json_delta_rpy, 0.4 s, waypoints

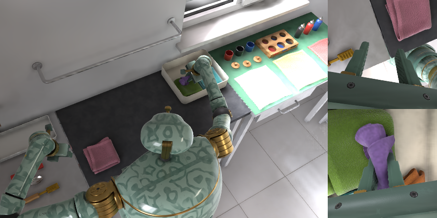R 606 -473 65, 38 6 -92, 92 3 39, 16. L 391 302 207, 14 -27 -95, -54 -83 15, 45. Base. Camera -289 285 1451, 46 -32 -83, -49 -87 6

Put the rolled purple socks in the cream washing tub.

{"right": {"position": {"x": 42.2, "y": -2.0, "z": -15.8}, "rotation": {"roll": 0.1, "pitch": -3.0, "yaw": -0.7}, "grip": 0.12}, "left": {"position": {"x": 0.1, "y": 0.3, "z": -0.2}}, "base": {"forward": 0.0, "left": -0.1, "turn_left": 0.0}}
